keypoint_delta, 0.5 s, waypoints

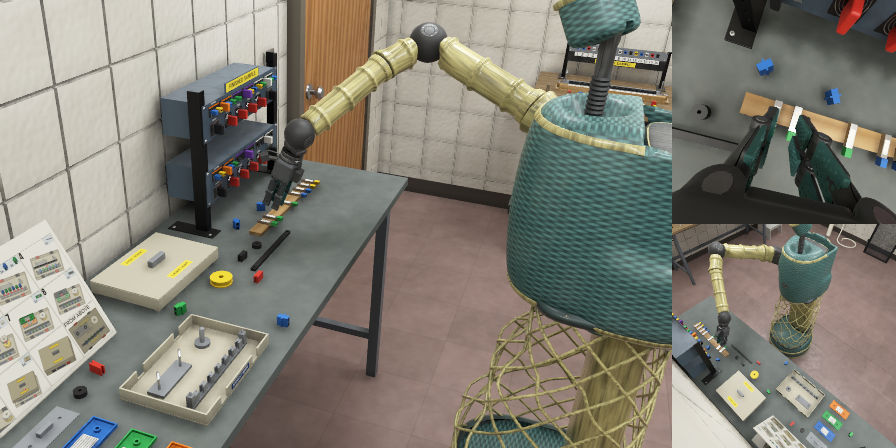R -151 880 1834, -32 94 12, 35 0 94, 25. Base. Camera 1851, 2 46 89, 100 -4 0

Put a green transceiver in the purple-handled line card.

R521532474502500502502500502 B500500500
